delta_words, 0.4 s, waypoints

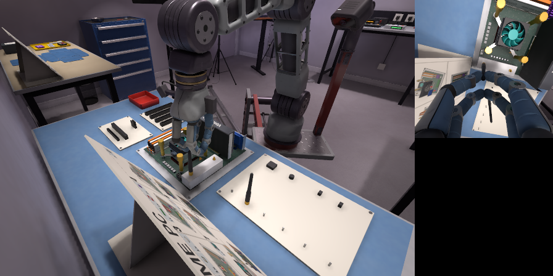R -32 299 380, 0 100 -1, 51 1 86, 2, tips 19 -9 147, 18 8 147, -18 5 145, -18 -6 145. Base. Camera 439, 0 59 81, 100 1 0

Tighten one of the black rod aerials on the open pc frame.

R right 3 away 7 ccw 25 open 2t500499500i500501500m500501500r500499500 B500500500
